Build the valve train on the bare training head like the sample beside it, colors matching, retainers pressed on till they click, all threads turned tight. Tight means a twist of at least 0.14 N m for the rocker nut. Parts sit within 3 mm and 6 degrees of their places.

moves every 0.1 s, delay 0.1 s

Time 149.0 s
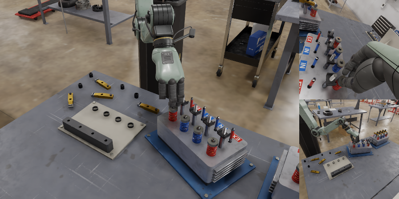C538 R518634416504600495509494401004t520544649i531568650m508568650r487549580e495620524

R497496506500503500500t500497500i500503500m500503500
R493494514500506500500t500494500i500506500m500507500
R488499525500510501500t500491500i500510500m500510500
R483505535501514501500t500489500i500511500m500511500
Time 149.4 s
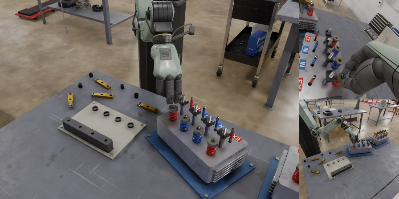C538 R516633421504600494503494400012t519541649i531571650m508572650r487549580e495620526

R480510542501517501500t500491500i500509500m500508500
R479513544501518501500
R479515545501518502500
R479518544502518502500
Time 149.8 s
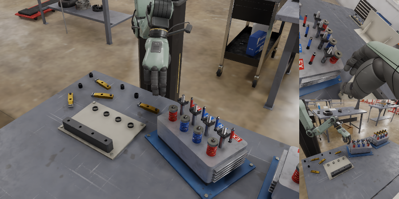C538 R507637439501600494477495403032t519531649i531582650m508582650r487549580e493625543

R480525541502517501500
R481531537502516501500
R486537530502512501500
R490540521501508501500
